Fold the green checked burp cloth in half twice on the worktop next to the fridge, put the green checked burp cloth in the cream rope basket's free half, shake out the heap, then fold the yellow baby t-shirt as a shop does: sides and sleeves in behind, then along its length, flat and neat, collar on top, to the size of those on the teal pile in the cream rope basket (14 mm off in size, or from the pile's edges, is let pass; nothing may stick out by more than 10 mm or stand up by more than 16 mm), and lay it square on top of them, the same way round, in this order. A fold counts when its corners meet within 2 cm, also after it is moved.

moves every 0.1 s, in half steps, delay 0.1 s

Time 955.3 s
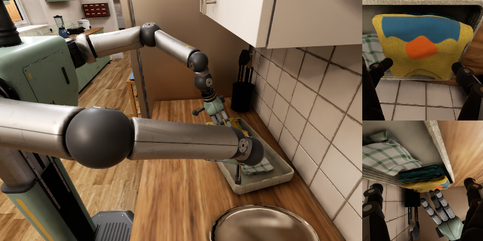C533 R545626382508571570401500512127t500425645i523602629m500574647r477603629e466543308 L541624435537593508480500598095t500557645i523404635m500445647r477398629e464534477

L496504500
L498502500
L498502500
L498502500
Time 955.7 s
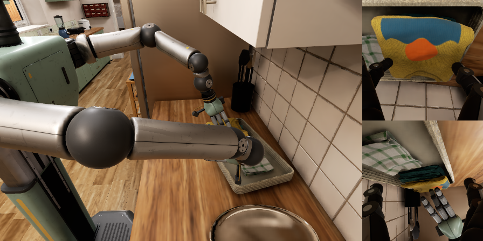C533 R545626382508571570401500512127t500425645i523602629m500574647r477603629e466543308 L541625435537593508480500598095t500557645i523404635m500445647r477398629e464534477

L498502500
L498502498
L496502500
L496502500
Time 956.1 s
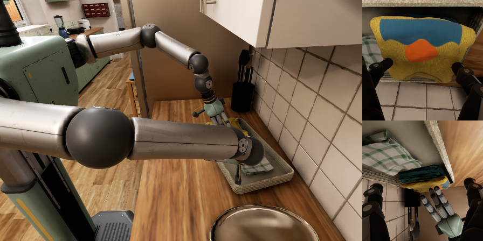C533 R545626382508571570401500512127t500425645i523602629m500574647r477603629e466543308 L541626434537593507481500598095t500557645i523404635m500445647r477398629e464535477

hold
L498500500
hold
hold
hold
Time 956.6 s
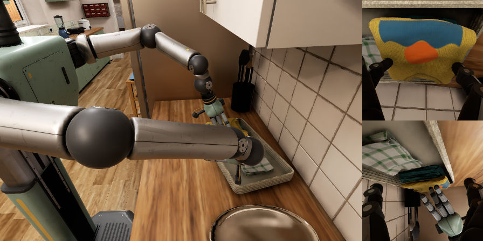C533 R545626382508571570401500512127t500425645i523602629m500574647r477603629e466543308 L541627435537593508481500598095t500557645i523404635m500445647r477398629e464535477

hold
L500494500
L504488502
L512482503
L519480504
L527482505
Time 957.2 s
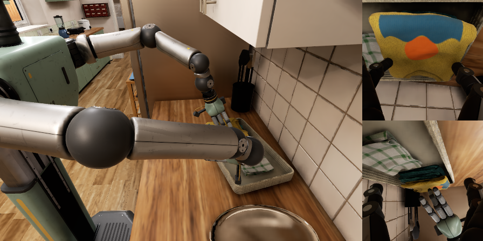C533 R545626382508571570401500512127t500425645i523602629m500574647r477603629e466543308 L543625435537593508481500598095t500557645i523404635m500445647r477398629e464534476

L533486506
L537492508
L539496510
L541496508
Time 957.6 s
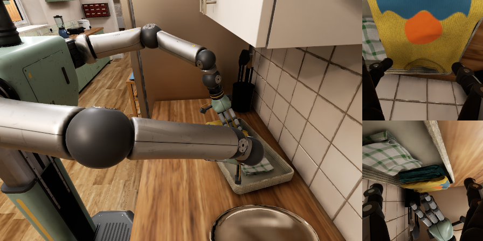C533 R545626382508571570401500512127t500425645i523602629m500574647r477603629e466543308 L550622436536593507480500598095t500557645i523404635m500445647r477398629e465534472

L541498508
L535508508
L529516507
L515520504
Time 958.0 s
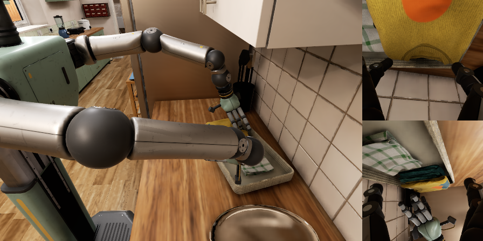C533 R545626382508571570401500512127t500425645i523602629m500574647r477603629e466543308 L559623438536593507480500598095t500557645i523404635m500445647r477398629e468538463

L502522502
L496518502
L494512501
hold
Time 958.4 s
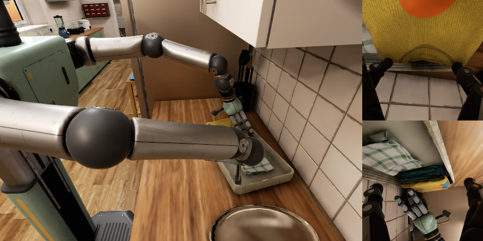C533 R545626382508571570401500512127t500425645i523602629m500574647r477603629e466543308 L562627439536593508480500598095t500557645i523404635m500445647r477398629e468541460

hold
L496498500
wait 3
L496500500
L496502500
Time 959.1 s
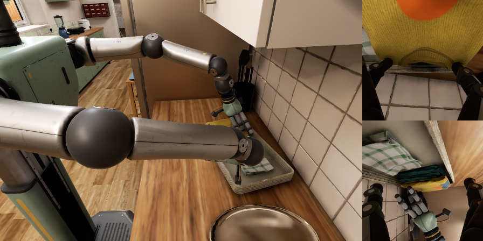C533 R545626382508571570401500512127t500425645i523602629m500574647r477603629e466543308 L562628439537593508480500598095t500557645i523404635m500445647r477398629e468542460

L494504501
L494502501
L496502500
L496502500
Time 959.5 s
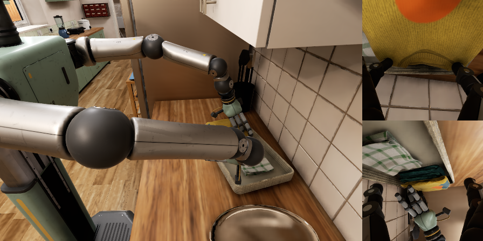C533 R545626382508571570401500512127t500425645i523602629m500574647r477603629e466543308 L562629439537593508480500598095t500557645i523404635m500445647r477398629e468542460

L496502500
L496502500
L496504500
hold
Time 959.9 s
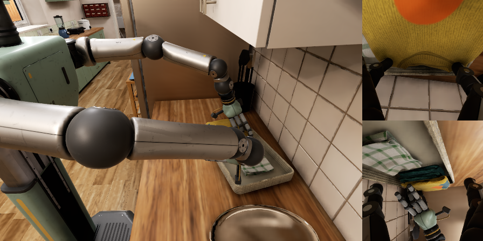C533 R545626382508571570401500512127t500425645i523602629m500574647r477603629e466543308 L562630439537593508480500598095t500557645i523404635m500445647r477398629e468543459

L496502500
L496504500
L494504501
L494504501
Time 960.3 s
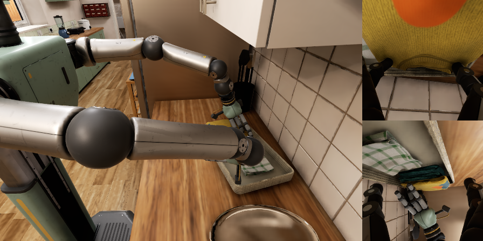C533 R545626382508571570401500512127t500425645i523602629m500574647r477603629e466543308 L562631439537593508480500598095t500557645i523404635m500445647r477398629e468544459

L496504502
L496504502
L494506501
L494508501
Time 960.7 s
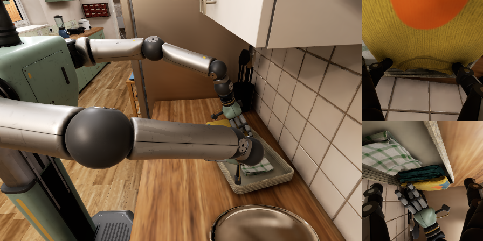C533 R545626382509571570401500512127t500425645i523602629m500574647r477603629e466543308 L562632439537593507481500598095t500557645i523404635m500444647r477398629e468544459

L496498500500500500500
hold
hold
Lt500499500
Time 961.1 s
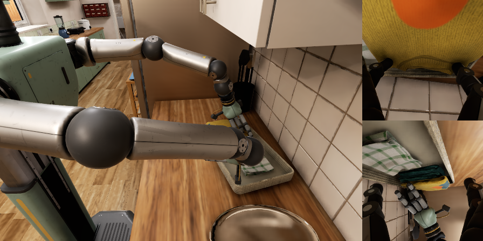C533 R545627382508571570401500512127t500425645i523602629m500574647r477603629e466543308 L562632438537593507481500598095t500558645i523404635m500445646r477398629e468544459

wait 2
L496502502
L496504502
hold
L498504502
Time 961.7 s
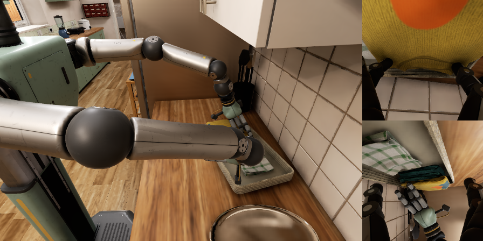C533 R545626382508571570401500512127t500425645i523602629m500574647r477603629e466543308 L562632439537593507481500598095t500557645i523404635m500444646r477398629e468544459

L500504502
L500502502
L500502502
L500502502
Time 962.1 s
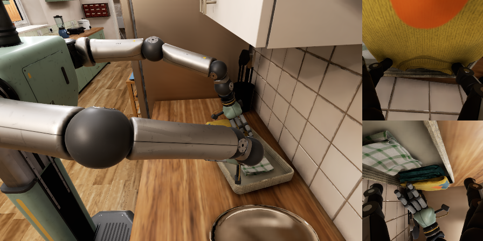C533 R545626382509571570401500512127t500425645i523602629m500574647r477603629e466543308 L563632439537593507481500598095t500557645i523404635m500444646r477398629e468545458

L500502502
L500502502
L500502502
hold
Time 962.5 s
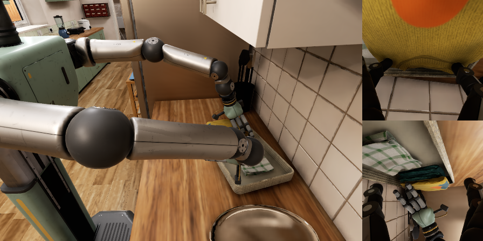C533 R545626382508571570401500512127t500425645i523602629m500574647r477603629e466543308 L564632439537593507481500598095t500557645i523404635m500444646r477398629e469545457

hold
L496500502t500501500
Lm500501501
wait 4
L496498502t500503500m500498500
L496494502
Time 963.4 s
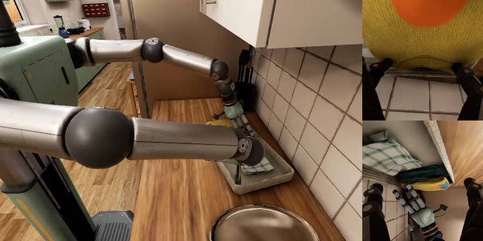C533 R545626382508571570401500512127t500425645i523602629m500574647r477603629e466543308 L564632439537593507481500598096t500558645i523404635m500444647r477398629e469545456

L496486502t500503500m500497500
L494480501
L492474501
L490470501t500500499m500500499
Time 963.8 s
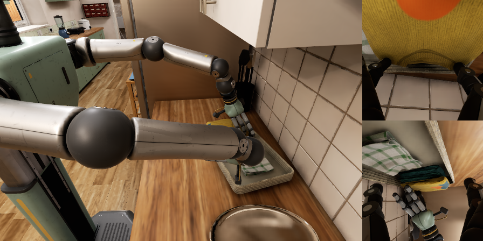C533 R546627382508571570401500512127t500425645i523602629m500574647r477603629e466543308 L564629439537593507481500598101t500560645i523404635m500442647r477398629e469544457

L484464500t500499500
L475466497
L471478495
L468488497
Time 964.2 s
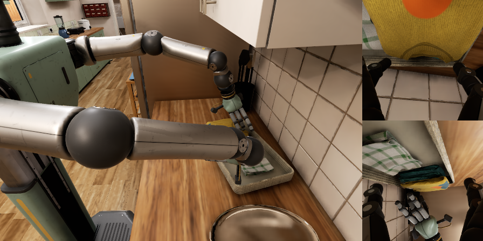C533 R545626382508571570401500512127t500425645i523602629m500574647r477603629e466543308 L561623438537593507481500598100t500559645i523404635m500442646r477398629e468539462

L465494496
L461496494t500499500i500494494m500503500
L459498494i500494495m500503501r500501501
L459498494i500495496m500503501r500502502
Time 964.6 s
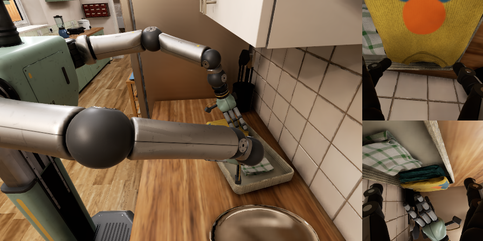C533 R545626382508571570401500512127t500425645i523602629m500574647r477603629e466543308 L554622437537593507481500598098t500559645i523403634m500443646r477398629e466537469

L461498494i500495496r500499500
L463500494i500498498m500502500r500501501
L465506494
L469514493i500500499e499504506
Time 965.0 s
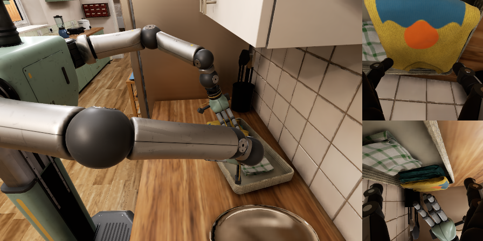C533 R545626382508571570401500512127t500425645i523602629m500574647r477603629e466543308 L546622436537593507481500598095t500559645i523399631m500446647r477399631e464536475

L479522496t500499500i500497497m500499500r500496497e500506500
L490524499m500498500r500496496
L494524499i500496496
L496518498t500499500
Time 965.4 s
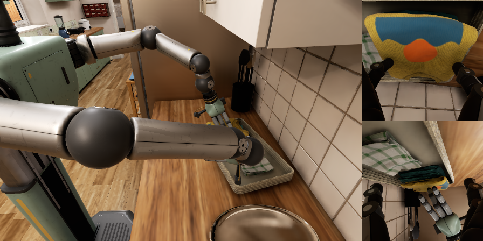C533 R545626382508571570401500512127t500425645i523602629m500574647r477603629e466543308 L543627435537593507480500598095t500558645i523401632m500445647r477399630e464537477

L496512500i500496496
L496506500i500496496
L498502500i500496496
L498500500
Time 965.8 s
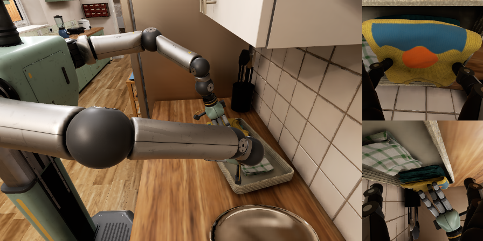C533 R545626382508571570401500512127t500425645i523602629m500574647r477603629e466543308 L543630435537593507481500598095t500558645i523402633m500445647r477398629e464538477

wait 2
Li500496496
hold
L496500500
L496504498
L498506498i500496496
L498504500
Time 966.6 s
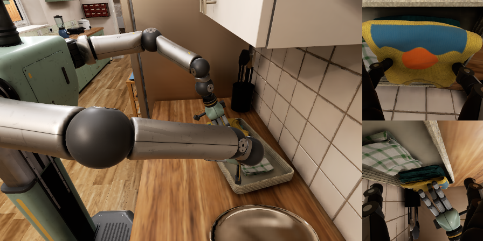C533 R545626382508571570401500512127t500425645i523602629m500574647r477603629e466543308 L543630435537593507481500598095t500558645i523402633m500445647r477398629e464539477

L498502500
L496502500
Li500496496
L494500499
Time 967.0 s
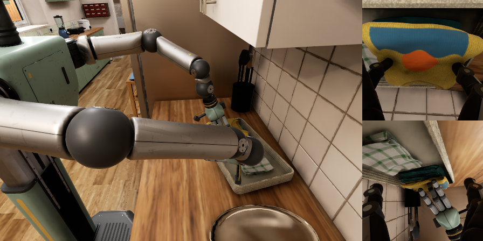C533 R545626382508571570401500512127t500425645i523602629m500574647r477603629e466543308 L543631435537593507481500598095t500557645i523402634m500445647r477398629e464540477

hold
L492498499
L490498499
L492498499t500499500i500496496m500500499
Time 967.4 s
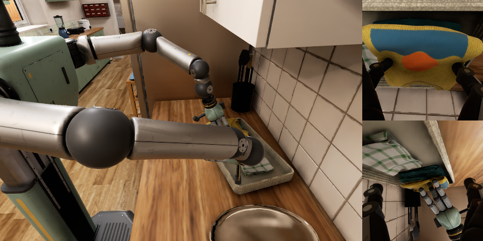C533 R545626382508571570401500512127t500425645i523602629m500574647r477603629e466543308 L542631435537593507481500598095t500557645i523403634m500444647r477398629e464539477

L492500499
L492500499
L490498499
L490498499i500496497
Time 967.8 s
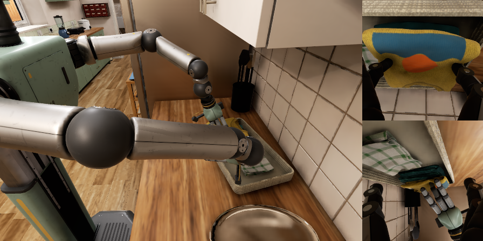C533 R545626382508571570401500512127t500425645i523602629m500574647r477603629e466543308 L541631435537593507481500598095t500557645i523403634m500444646r477398629e464539478

L492498499m500500501
L492498499
L492498499i500496496
L492500499
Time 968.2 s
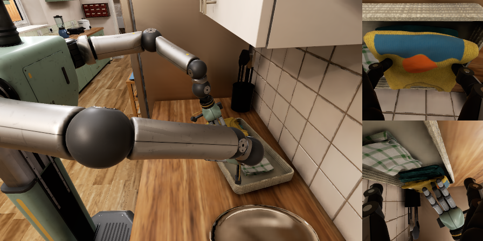C533 R545626382508571570401500512127t500425645i523602629m500574647r477603629e466543308 L539631434537593507481500598095t500557645i523401632m500444646r477398629e464539478

L492500499i500496497
hold
L494498501t500500501
L496498500i500499499
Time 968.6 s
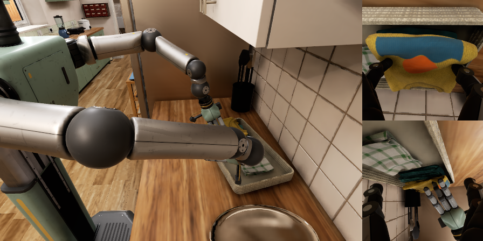C533 R545626382508571570401500512127t500425645i523602629m500574647r477603629e466543308 L538631434537593507481500598095t500557645i523399630m500444647r477398629e464539479

Lm500501500
hold
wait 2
L496502500t500500499
hold
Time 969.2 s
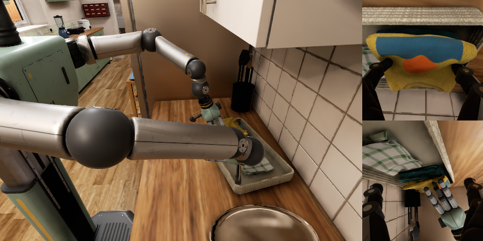C533 R545626382508571570401500512127t500425645i523602629m500574647r477603629e466543308 L538631434537593507481500598095t500557646i523398629m500444647r477398629e464539479

L496502500
L494500499
L492500499
L492500499
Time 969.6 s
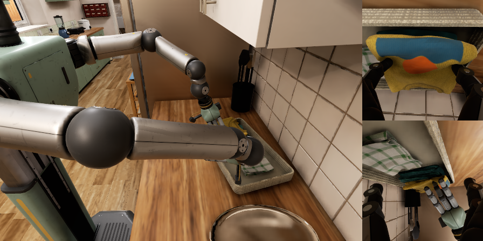C533 R545626382508571570401500512127t500425645i523602629m500574647r477603629e466543308 L538632434537593507480500598095t500557645i523398629m500444647r477398629e464540479

L492500499
L492500499t500501500
L492500499
L490502499
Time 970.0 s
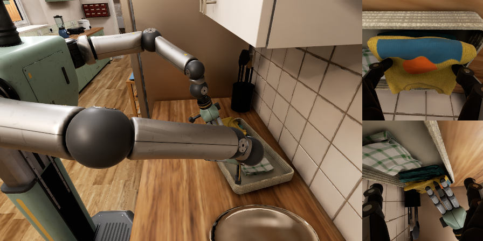C533 R545626382508571570401500512127t500425645i523602629m500574647r477603629e466543308 L537632434537593507481500598095t500557645i523398629m500444647r477398629e463540480

L490502497
hold
L492500499
L490500497
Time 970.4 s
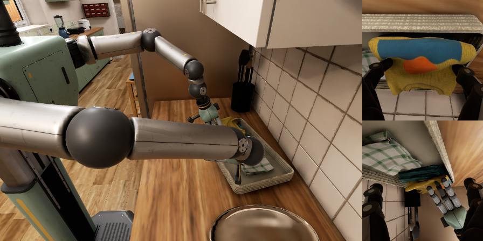C533 R545626382508571570401500512127t500425645i523602629m500574647r477603629e466543308 L536632434537593507480500598095t500558645i523398629m500445647r477398629e463540480

hold
L494502499t500500501
L494502499t500499501
hold
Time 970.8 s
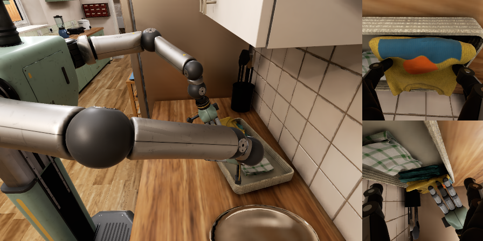C533 R545626382508571570401500512127t500425645i523602629m500574647r477603629e466543308 L535632433537593507480500598096t500558645i523398629m500445647r477398629e463540480

Lt500499500
hold
hold
Lt500499500
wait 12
Lt500499499
hold
hold
Lt500499500m500499500
hold
hold
hold
Lt500499501
hold
Lt500500501
L496496500t500501501m500498500
L496490500
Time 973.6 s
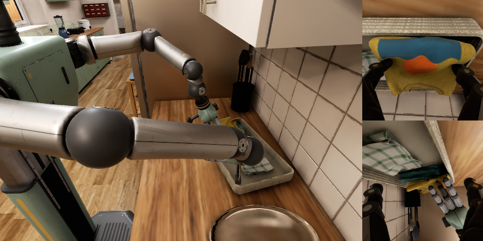C533 R545626382508571570401500512127t500425645i523602629m500574647r477603629e466543308 L535632433537593507480500598095t500557645i523398629m500444646r477398629e463540480

L498482500500500502500t500501500
L500474500t500501500
L502464502
L506458503t500499500m500501500
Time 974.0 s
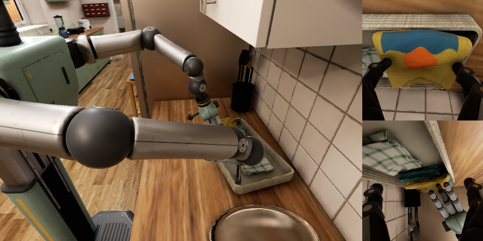C533 R545626382508571570401500512127t500425645i523602629m500574647r477603629e466543308 L535628433536593507480500598098t500558645i523398629m500443647r477398629e463538480

L514458502m500502501r500500501
L521464504i500502501r500502502e506478479
L527474505t500499500i500500499m500502500r500500501e508488477
L533482505i500501500r500501501e507494475
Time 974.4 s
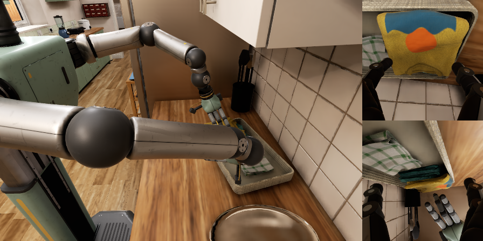C533 R545626382509571570401500512127t500425645i523602629m500574647r477603629e466543308 L539620434536593507481500598096t500557645i523399630m500444647r477398630e463533479

L533490505i500500501r500502501e509502473
L531492505t500501500i500498499r500500499
L523496504t500499500i500499500m500501500r500498498
L514498502i500501501r500497497
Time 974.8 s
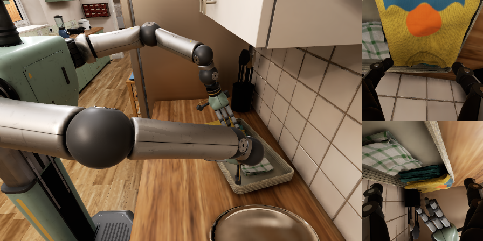C533 R545626382508571570401500512127t500425645i523602629m500574647r477603629e466543308 L546618435536593507480500598094t500557645i523398629m500445647r477402633e464533475

Li500501500m500500499r500496496
Li500500499m500499500
Li500499499m500499500r500493494
hold
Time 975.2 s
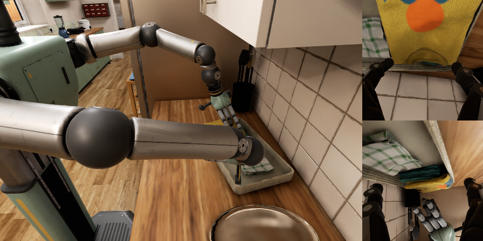C533 R545626382508571570401500512127t500425645i523602629m500574647r477603629e466543308 L548618435536593507480500598093t500557645i523399630m500445646r477402633e465533473

L498498500r500496496
hold
L496500500
L494502501r500497497
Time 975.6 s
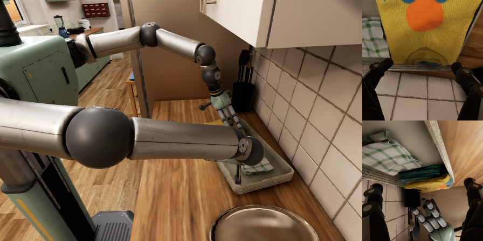C533 R545626382508571570401500512127t500425645i523602629m500574647r477603629e466543308 L548618435536593507480500598094t500556645i523398629m500445647r477400632e465533473

L494506501r500496496
L492512501r500496496
L492516501
L492518501500500498500
